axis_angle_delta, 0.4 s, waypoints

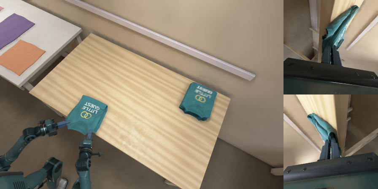R 485 -102 828, 78 49 -39, -44 -1 -90, 5. L 467 59 832, 79 -50 -37, 43 1 91, 4. Base. Camera 400 -482 1844, 42 20 -89, 48 -88 3

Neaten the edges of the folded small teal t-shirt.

right position: 0.5 0.0 2.0; rotation: 0.31 -0.78 -0.54 0.1; gripper: 0.4
left position: 0.6 0.3 2.0; rotation: -0.62 -0.16 0.77 0.1; gripper: 0.1
